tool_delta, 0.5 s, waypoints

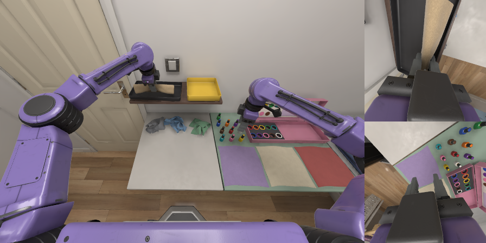R 290 467 369, 0 100 0, 34 0 94, 41. L -155 388 571, 0 94 34, -5 34 -94, 22. Base. Head 0 50. Camera 759, 0 77 64, 100 0 0

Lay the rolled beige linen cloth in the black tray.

R500500500 L501496521500501500497 B500500500
